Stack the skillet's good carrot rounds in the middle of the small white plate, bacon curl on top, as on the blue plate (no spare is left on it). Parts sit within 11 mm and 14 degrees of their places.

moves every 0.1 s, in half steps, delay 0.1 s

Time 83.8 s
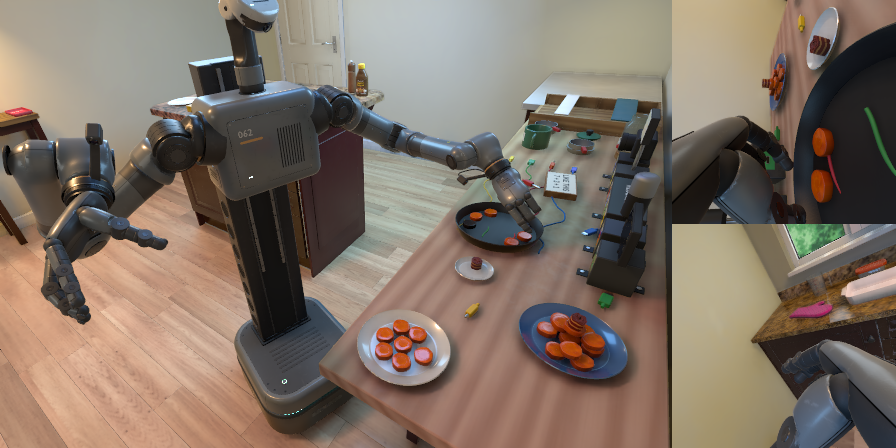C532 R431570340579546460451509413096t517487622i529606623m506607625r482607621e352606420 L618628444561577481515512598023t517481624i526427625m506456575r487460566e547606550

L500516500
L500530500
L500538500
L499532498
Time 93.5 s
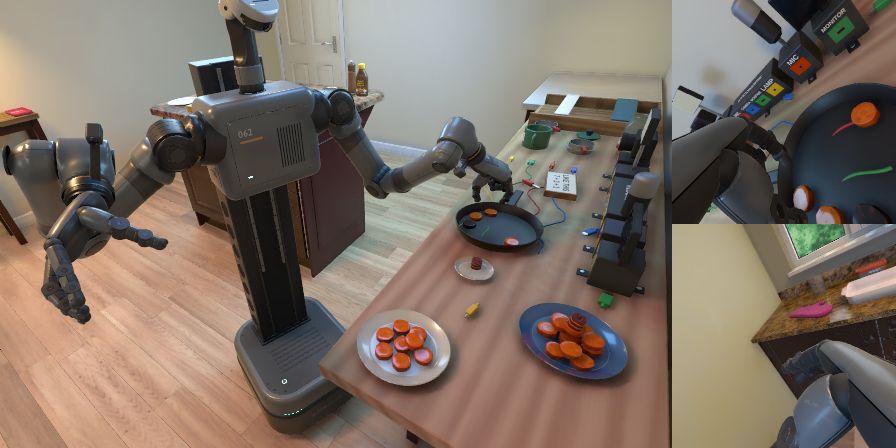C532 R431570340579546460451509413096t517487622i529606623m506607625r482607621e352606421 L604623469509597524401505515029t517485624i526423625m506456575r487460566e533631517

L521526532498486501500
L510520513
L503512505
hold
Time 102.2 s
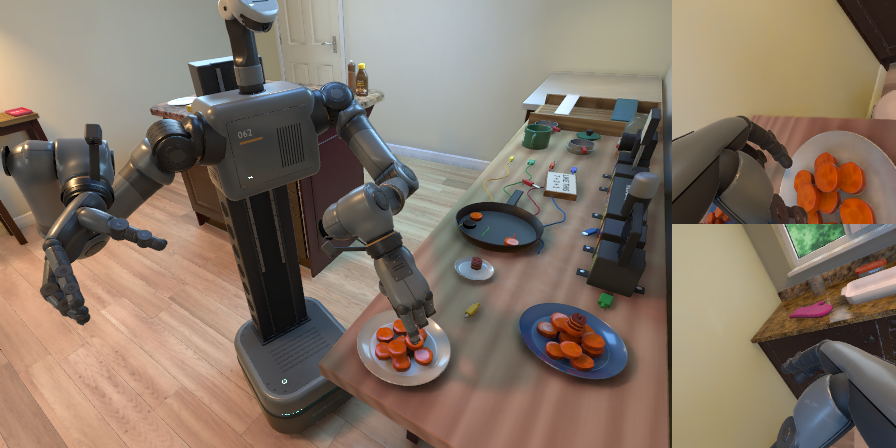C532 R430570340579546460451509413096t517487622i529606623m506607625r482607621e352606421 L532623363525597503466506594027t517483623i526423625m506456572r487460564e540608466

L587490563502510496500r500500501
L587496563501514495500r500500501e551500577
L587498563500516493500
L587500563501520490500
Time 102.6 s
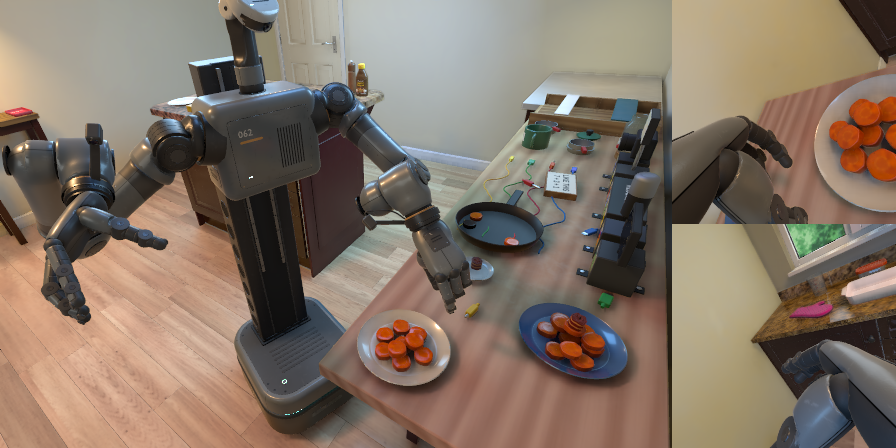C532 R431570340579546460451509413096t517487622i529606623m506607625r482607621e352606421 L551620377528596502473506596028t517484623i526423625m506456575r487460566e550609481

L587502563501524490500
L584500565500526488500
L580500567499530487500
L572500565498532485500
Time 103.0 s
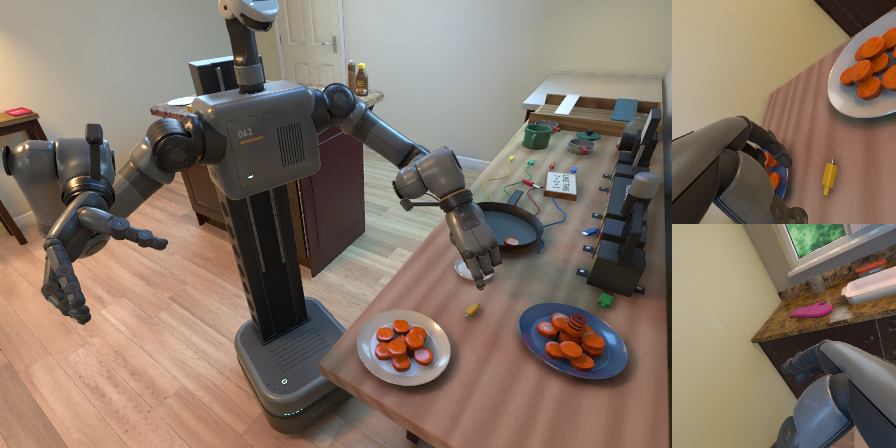C532 R431570340579546460451509413096t517487622i529606623m506607625r482607621e352606421 L570620391535593496491507599028t517484623i526423625m506456575r487460567e558608501

L564500563496532486500
L558502561496534486500
L555502559496534486500
L549500557494532485500
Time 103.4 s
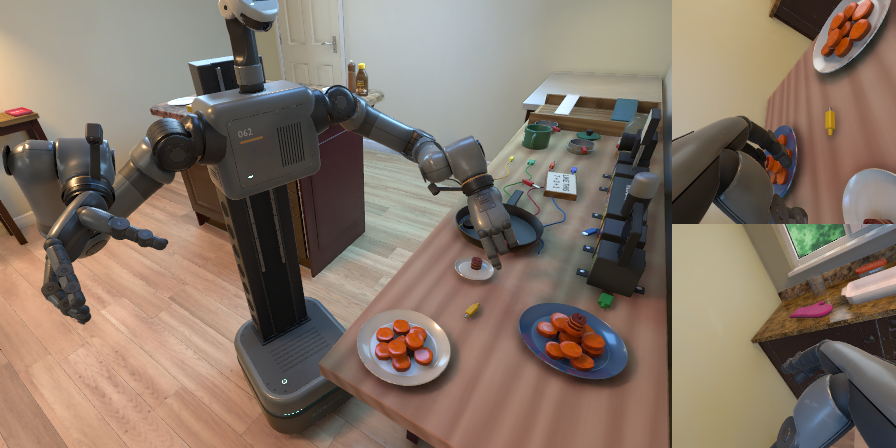C532 R431570340579546460451509413096t517487622i529606623m506607625r482607621e352606421 L584620405544589484517509598028t517484623i526423625m506456575r487460567e562602521

L544500556492534486500
L539502556493534488500
L537502557493534488500
L535504556491534489500
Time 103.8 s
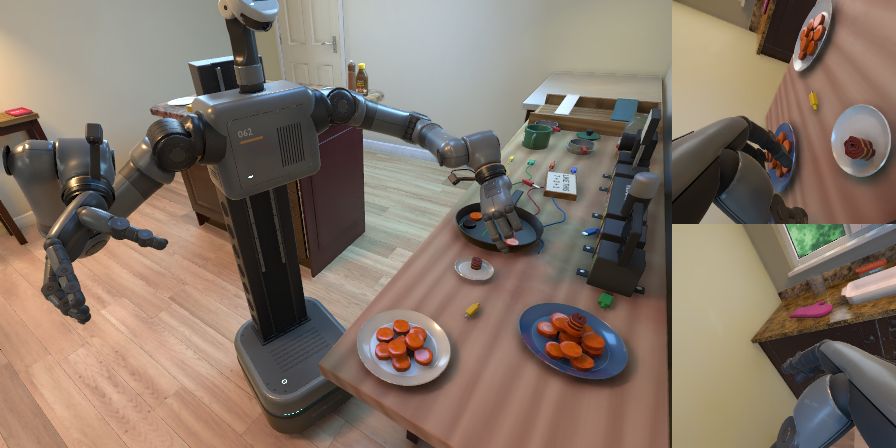C532 R431570340579546460451509413096t517487622i529606623m506607625r482607621e352606421 L594620417547582468542511590028t517484623i526423625m506456575r487460567e561593538

L535504556491532489500
L535508556490532490500
L532514555490534490500
L530524552491534492500
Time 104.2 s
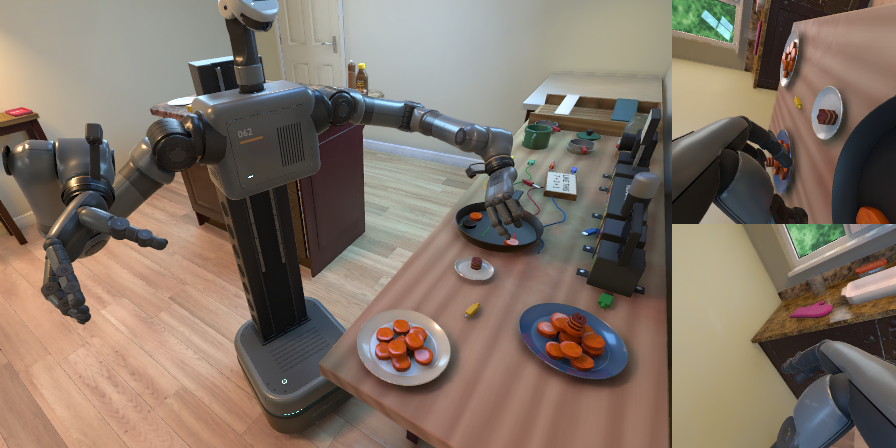C532 R431570340579546460451509413096t517487622i529606623m506607625r482607621e352606421 L602621429544575451564512576028t517484623i526423625m506456575r487460567e558589548

L527530547490532494500
L517530529493522495500
L506526510496512498500
L501514502
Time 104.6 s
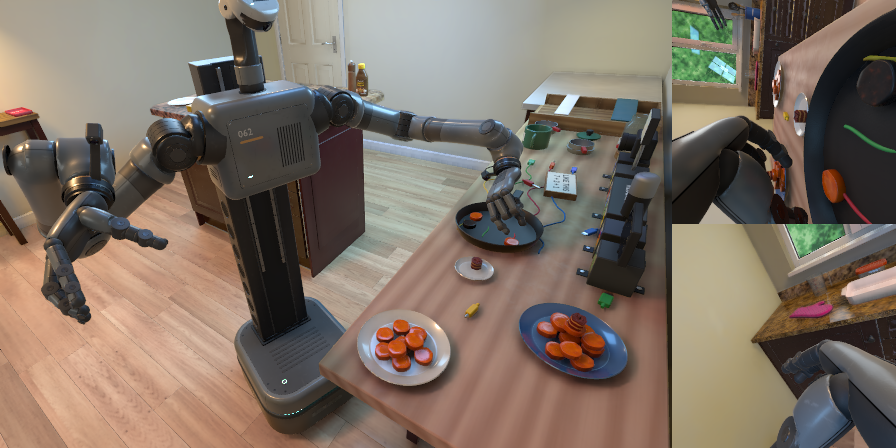C532 R431570340579546460451509413096t517487622i529606623m506607625r482607621e352606421 L607626438536568436579513559028t517484623i526423625m506456575r487460567e554597548

L498504501500502500500
hold
hold
L502508499
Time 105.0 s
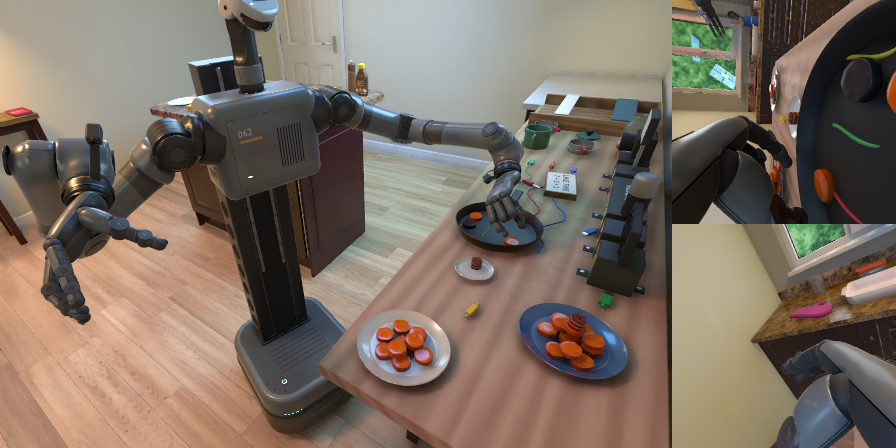C532 R431570340579546460451509413096t517487622i529606623m506607625r482607621e352606421 L607628438534568435581513557028t517484623i526423625m506456575r487460567e554599548

L501518497
L499532498
L500540500
L500534500
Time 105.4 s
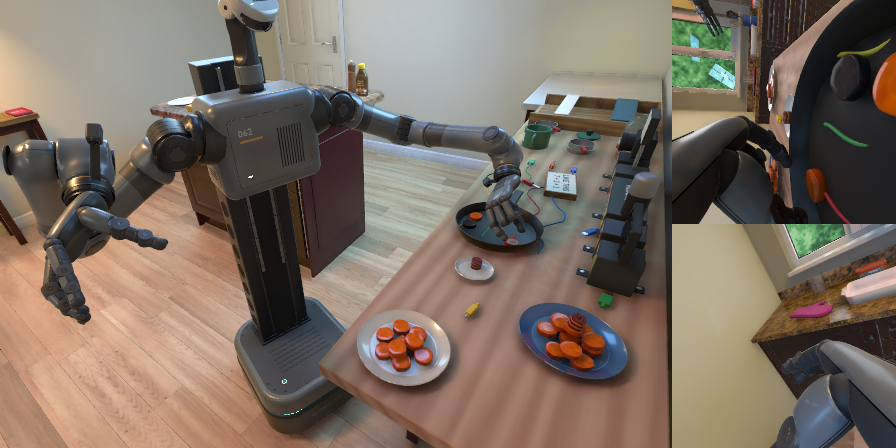C532 R431570340579546460451509413096t517487622i529606623m506607625r482607621e352606421 L607631438534568435581514557028t517484623i526423625m506456575r487460567e554600547

L500522500
hold
Lt500501500
hold
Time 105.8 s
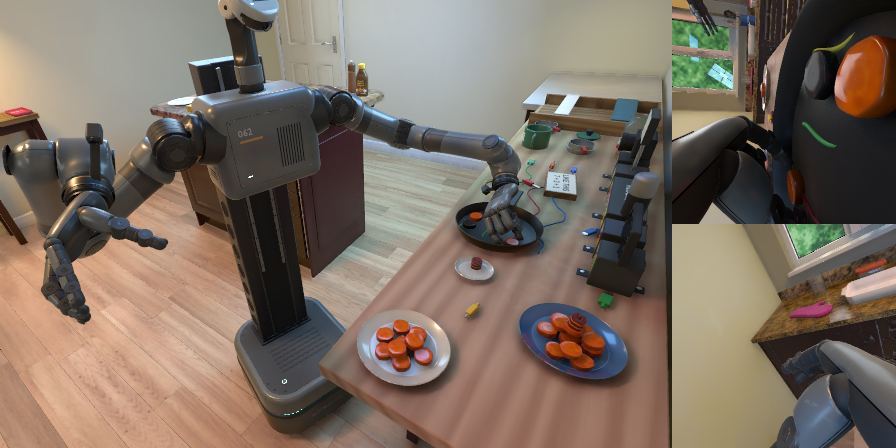C532 R431570340579546460451509413096t517487622i529606623m506607625r482607621e352606421 L607636438535568435581513557028t516484623i526423625m506456575r487460567e553603546

hold
Lt501495500i500505500
hold
Li500505500
Lt501496500i500505500
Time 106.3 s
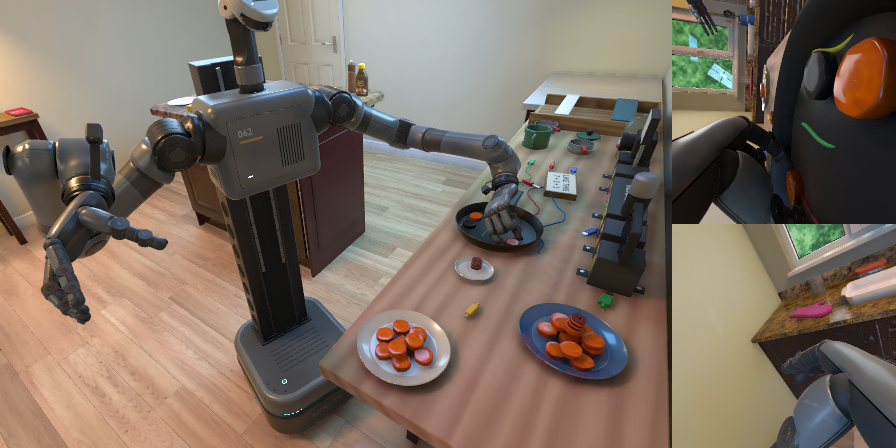C532 R431570340579546460451509413096t517487622i529606623m506607625r482607621e352606421 L607636438535568435581513557023t516481623i526427625m506456575r487460567e553602546

Lt501496500i500505500
Li500505500
Lt500497501i499506500
Lt500501500i500502499
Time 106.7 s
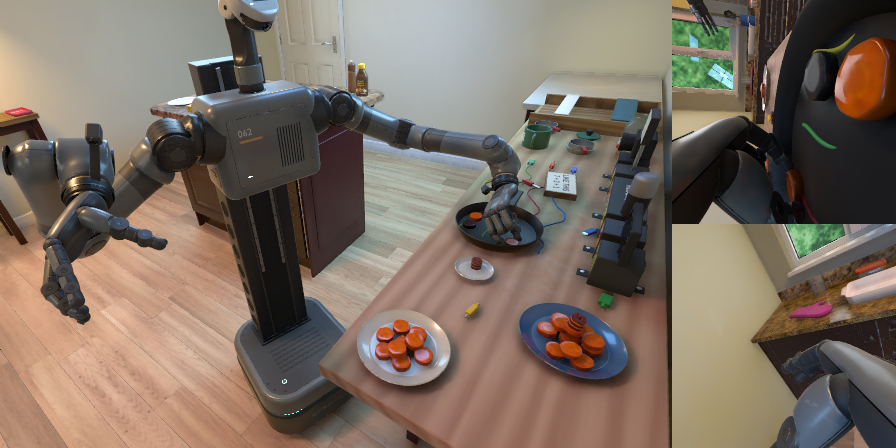C532 R430570340579546460451509413096t517487622i529606623m506607625r482607621e352606421 L607636438534568435581514557018t517478623i526430625m506456575r487460567e553603546

Lt501497499i500505498m500500499r500500499
Lt501494499i500507498m500500497r500500497
hold
Lt501494499m500500497r500500497
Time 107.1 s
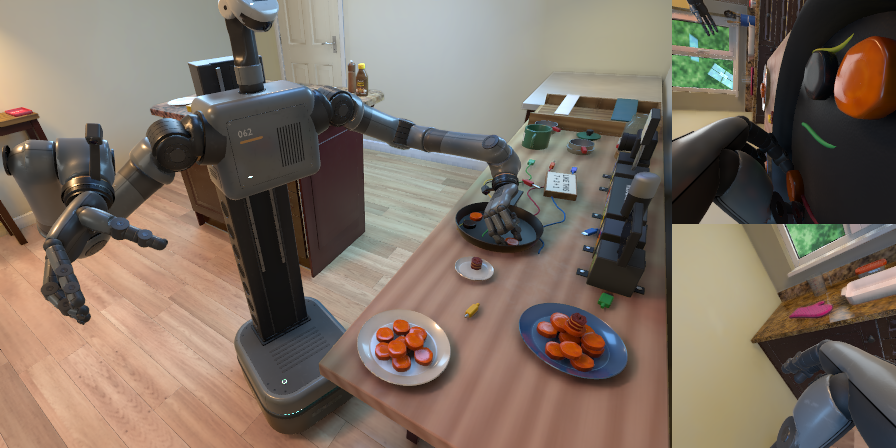C532 R431570340579546460451509413096t517487622i529606623m506607625r482607621e352606421 L607636438534568435581514557017t516478623i525431625m506456573r487460565e553603546

Lt501494499m500500497r500500497
Li500507499m500500497r500500497
Lt501494499m500500497r500500497
L500496500
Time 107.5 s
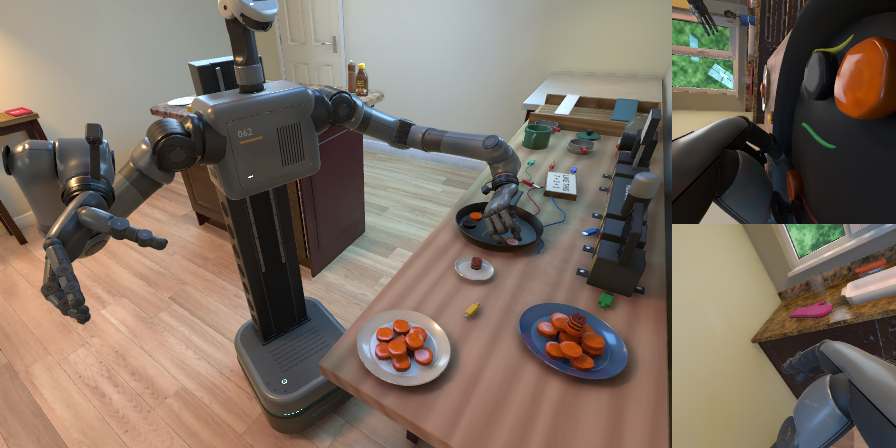C532 R431570340579546460451509413096t517487622i529606623m506607625r482607621e352606421 L607636438534568435581514557017t516477623i525432625m506456570r487460561e553603546

L502484499m500500497r500499498
L497464495t501495499i500506498m500500497
L485442486500498500500t501497499i500504499m500500499r500499499
L464436470r500499501e510472510
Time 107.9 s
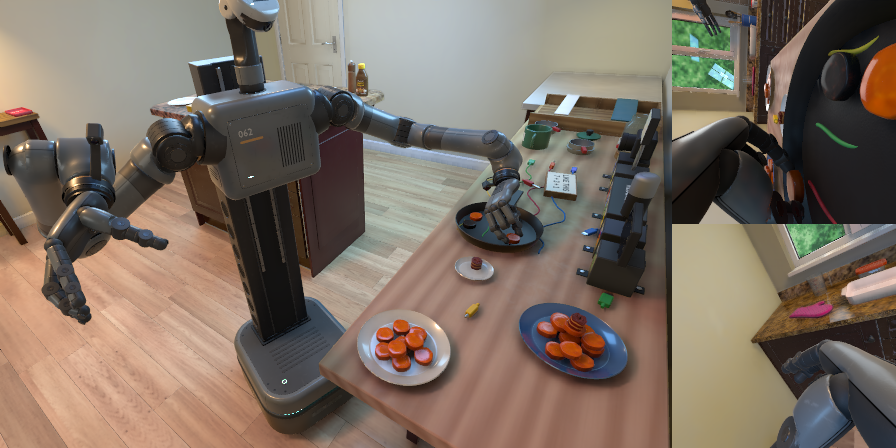C532 R431570340579546460451509413096t517487622i529606623m506607625r482607621e352606421 L607631437535568435581514557017t516477623i525432625m506456566r487459559e553601546

L439448450500496500500m500500502e511472507
L422466437500496500500r500500502e510480501
L416478431499496498500e513486490
L417488428499496498500e515488482
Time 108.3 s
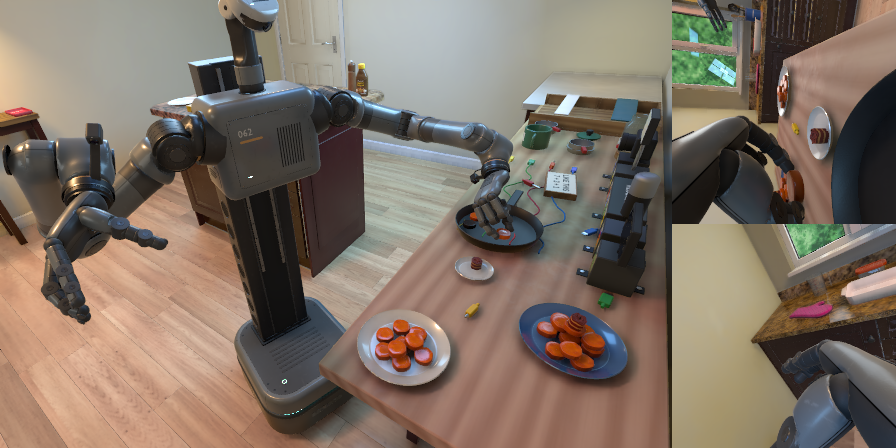C532 R431570340579546460451509413096t517487622i529606623m506607625r482607621e352606421 L593621426536568437579513560017t517478623i525432625m506456568r487458560e556596548

L415494429498496501500
L415498429498496501500t500495500
L415500429499496498500t500494500i499505499r500500499
L414500427499496498500i499506499m500500499
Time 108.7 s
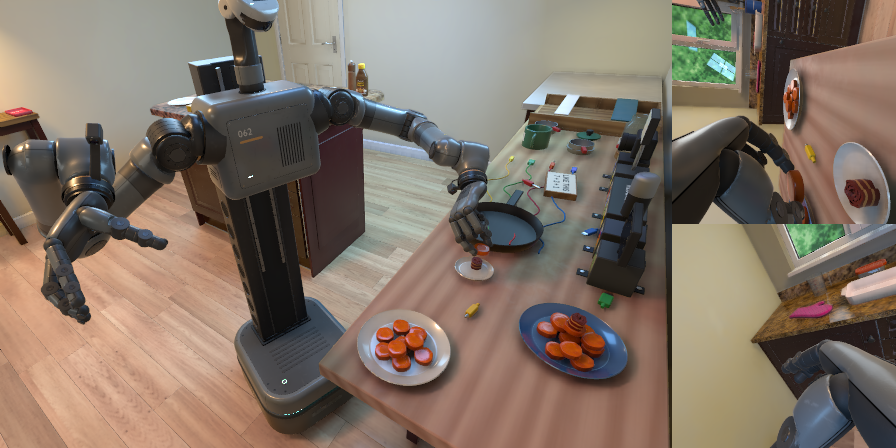C532 R431570340579546460451509413096t517487622i529606623m506607625r482607621e352606421 L574620410539568438577513562017t516478623i525432625m506456568r487459561e559594542

L412500428498496501500t501493499i499507499m500500498r500499498
L413498430498494501500
L413498430t501494499e475568417
L413500430500496500500t501496499i499505499
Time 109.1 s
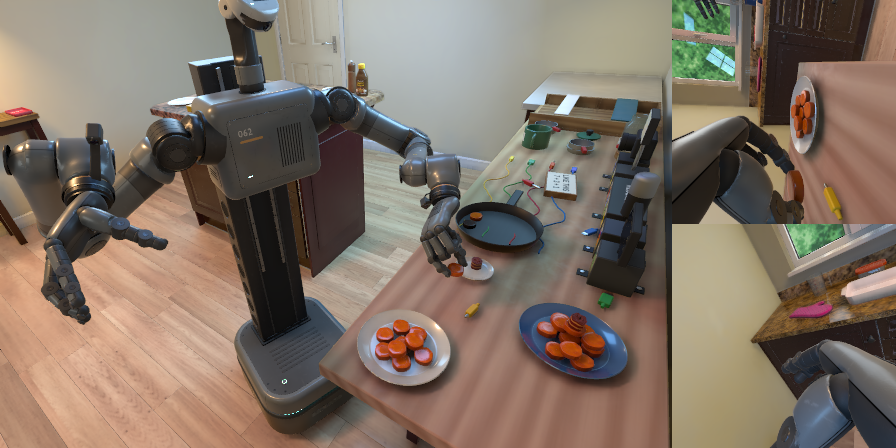C532 R431570340579546460451509413096t517487622i529606623m506607625r482607621e352606421 L556620394541568439575513565016t516477624i525432625m506456566r487458559e559605527

L413502430500494500500m500500501r500501501
L416506431m500500502
L416510431499496498500r500501502
L423518438
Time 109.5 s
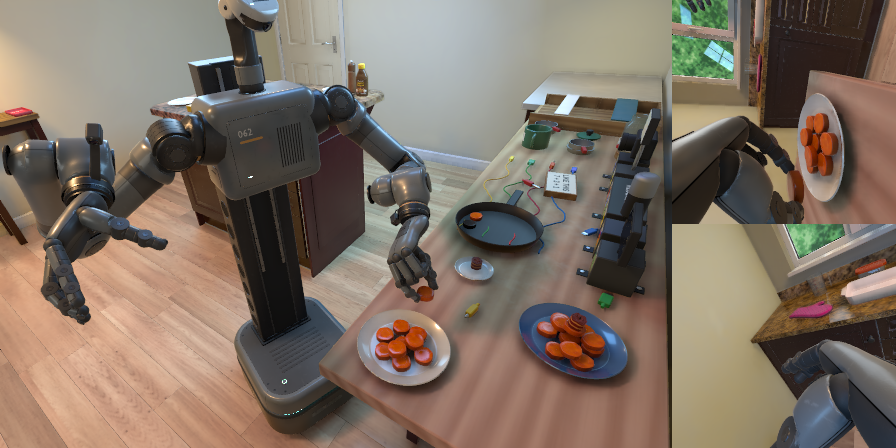C532 R431570340579546460451509413096t517487622i529606623m506607625r482607621e352606421 L538621378543568441572513568017t516477623i525432625m506456567r487459560e552617507

L434524450498498501500t501494499
L456528468500498500500i499506498r500500499
L478526482m500500499
L494518494t501496500i499505499
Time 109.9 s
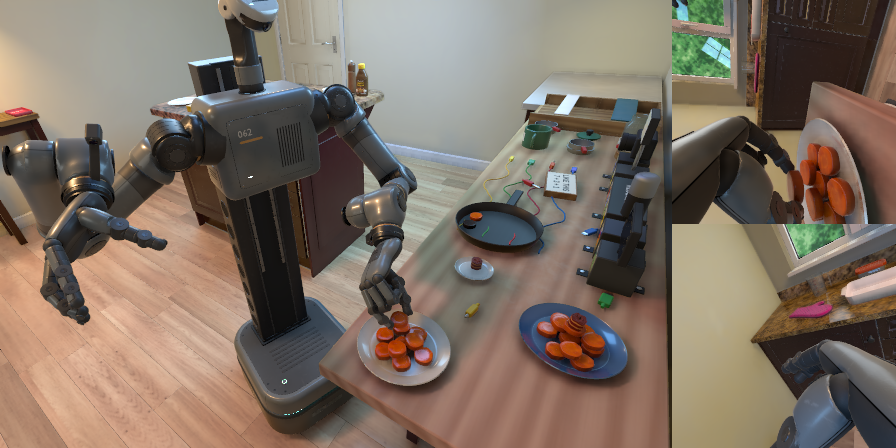C532 R430570340579546460451509413096t517487622i529606623m506607625r482607621e352606421 L525626368544568442571513569017t516477623i525432625m506456568r487459560e544622494

L500510500m500500501r500500501
L500502500i500504499m500500501
Lt501495499
hold
L501502502
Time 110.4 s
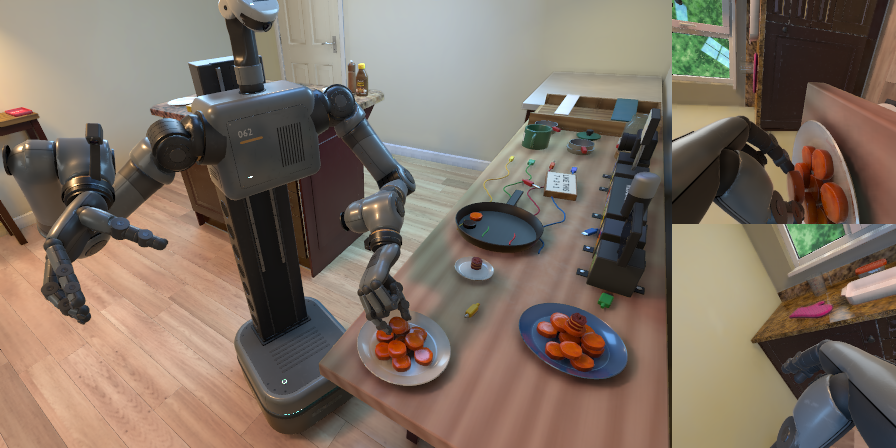C532 R431570340579546460451509413096t517487622i529606623m506607625r482607621e352606421 L525628368544568442571513569017t516478624i525432625m506456568r487459561e542623494

L501506502
L500514500
L500520500
L500520500
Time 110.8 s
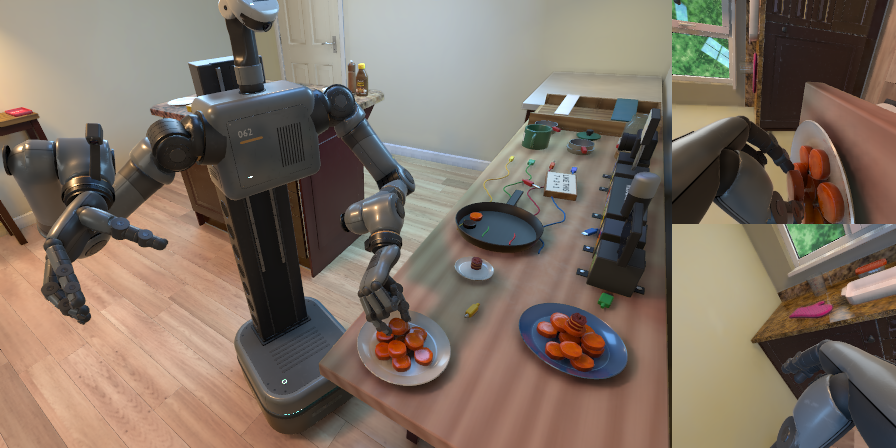C532 R431570340579546460451509413096t517487622i529606623m506607625r482607621e352606421 L525630368544568442571513569017t516477623i525431625m506456568r487459561e542623494

L500516500
L500510500
hold
hold
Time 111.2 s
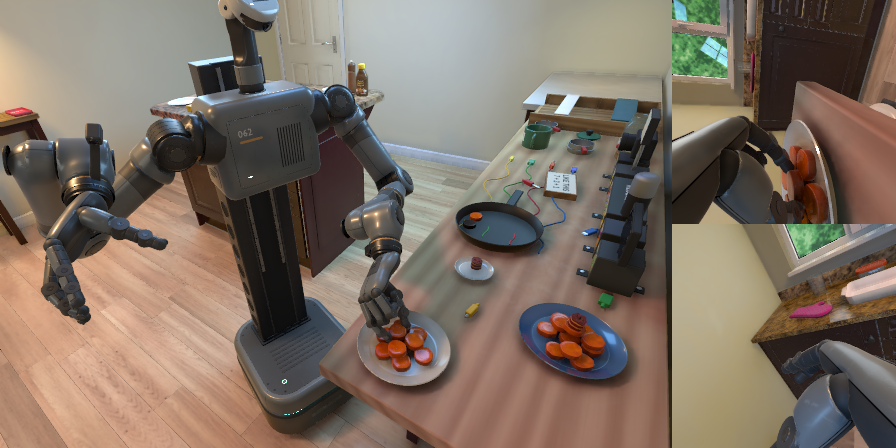C532 R431570340579546460451509413096t517487622i529606623m506607625r482607621e352606421 L525633368544568442571513569017t516477623i525431625m506456568r487459561e541624495

hold
L498498501t501498500i500503500
Lt500501500i500501500
L500498500i500499500
L500496500t500502500i500498500
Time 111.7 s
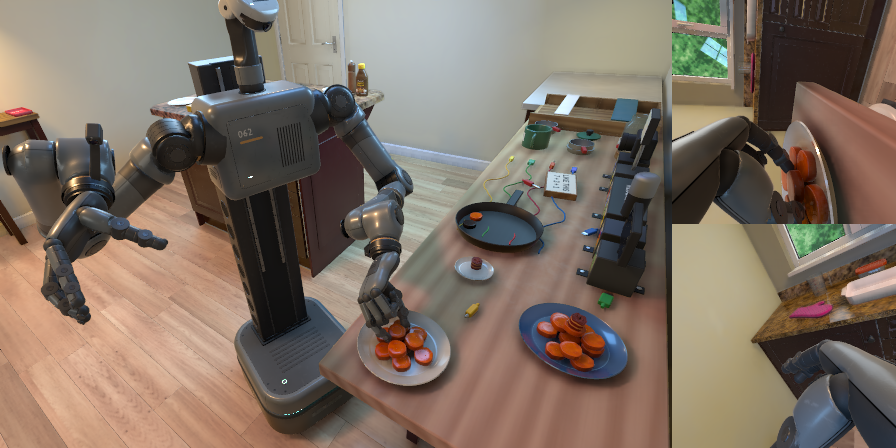C532 R431570340579546460451509413096t517487622i529606623m506607625r482607621e352606421 L525633368544568442571513569018t516478624i526431625m506456568r487459561e541624495

L500488500t500502500i500497500
L502478503500498500500t500503500i500497500
L510464513501490502500t500505500i501494500m500500502r500500502
L518452524502480503500m500500504r500501504e493506500
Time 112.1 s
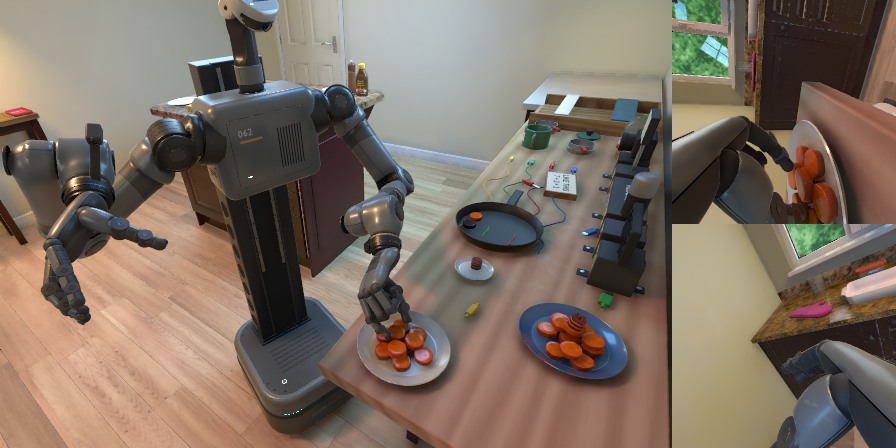C532 R431570340579546460451509413096t517487622i529606623m506607625r482607621e352606421 L525630369545568442570513570022t516481624i526428625m506456568r487459561e542623494

L528458537506472506500m500500505r500501504e487512505
L533470546507468508500m500500504r500501503
L535482549506464506500m500500503r500500502
L538488550506464506500
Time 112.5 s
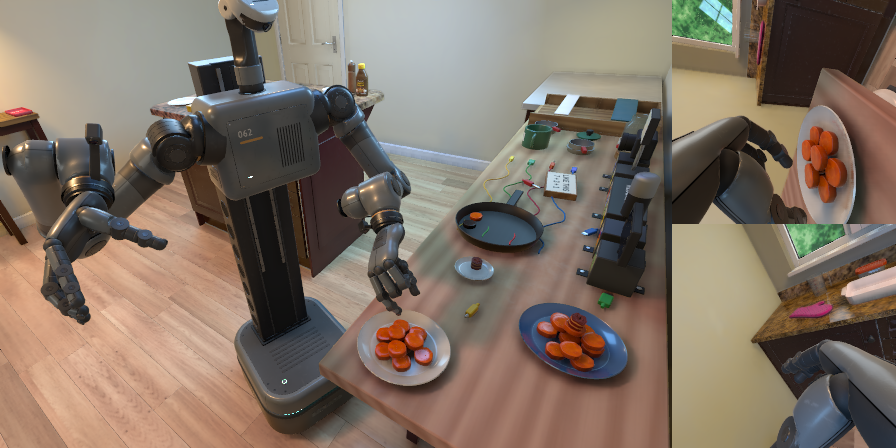C532 R431570340579546460451509413096t517487622i529606623m506607625r482607621e352606421 L532622378552573455553513584028t516484623i526423625m506456574r487460565e540625496

L537492548507464508500
L534494547507462508500
L532496544505462509500
L534498543504464507500
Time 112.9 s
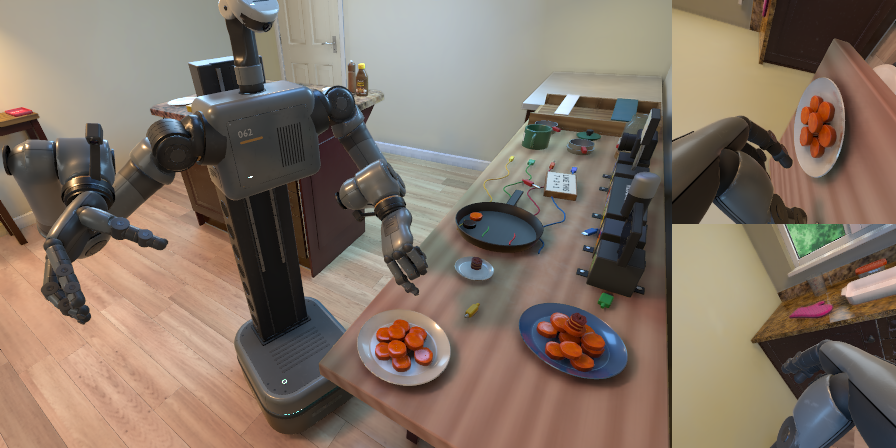C532 R431570340579546460451509413096t517487622i529606623m506607625r482607621e352606421 L540620389558577474527512596028t516484623i526423625m506456575r487460566e536628499

L534498543502464508500
L532500544502464508500
L532500544502464508500
L533500541503464510500
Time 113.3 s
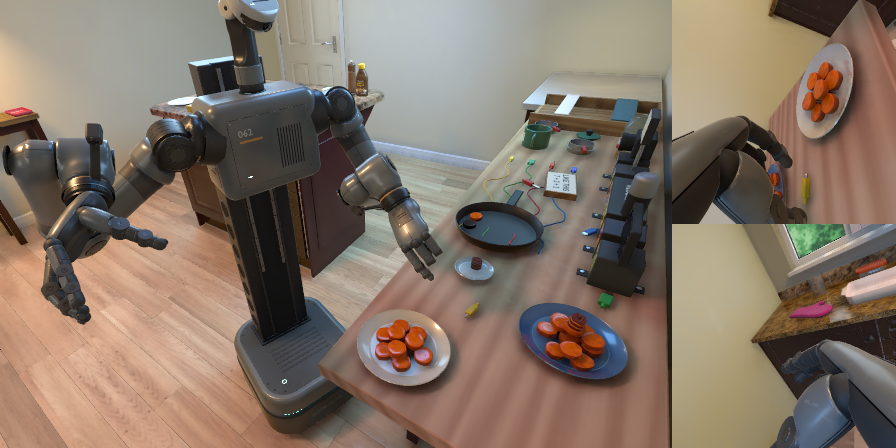C532 R431570340579546460451509413096t517487622i529606623m506607625r482607621e352606421 L547620399557582491500511599028t516484623i526423625m506456575r487460566e533630500

L532498539502466511500
L533498541501464509500
L531500542500464507500
L531500542500464507500
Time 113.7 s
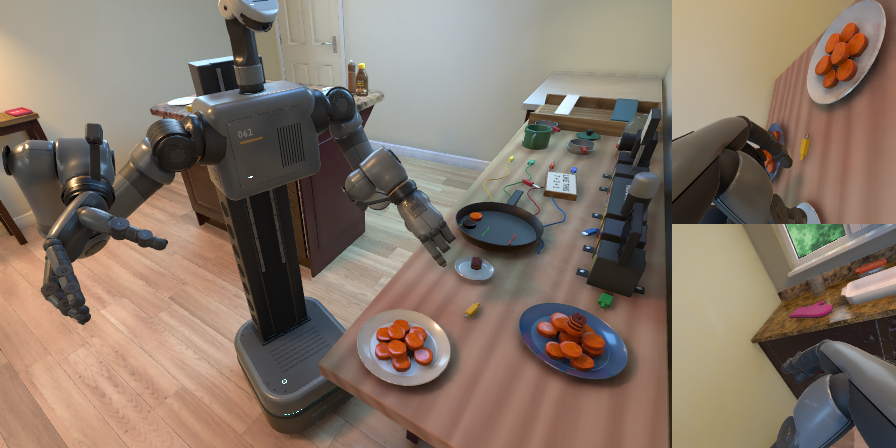C532 R431570340579546460451509413096t517487622i529606623m506607625r482607621e352606421 L554620409551586506472510595028t516484623i526423625m506456575r487460566e530632501

L533498541498464508500
L533498541498464508500
L531500542498466508500
L531500542498466508500
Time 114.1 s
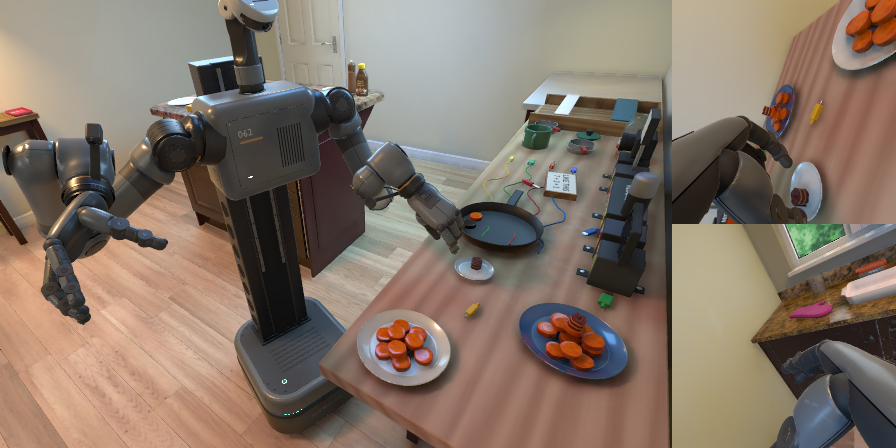C532 R431570340579546460451509413096t517487622i529606623m506607625r482607621e352606421 L560620418542589517447509584028t516484623i526423625m506456575r487460566e528633501

L533500541496464509500
L533500541495464507500
L532500544497464506500
L532498544495464507500
